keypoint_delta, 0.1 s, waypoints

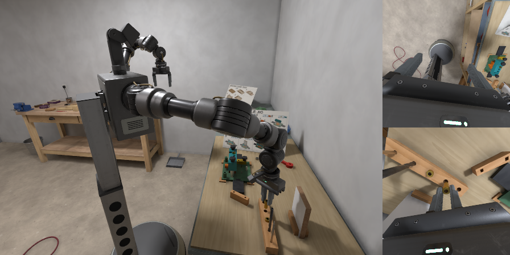R 283 589 614, 0 100 0, -54 0 84, 18. L -210 202 1327, 0 100 0, 90 0 -44, 110. Base. Camera 691, -2 37 93, 100 5 0

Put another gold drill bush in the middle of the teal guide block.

R502445532496499515513499483 L500500501499500498499500500 B500500500
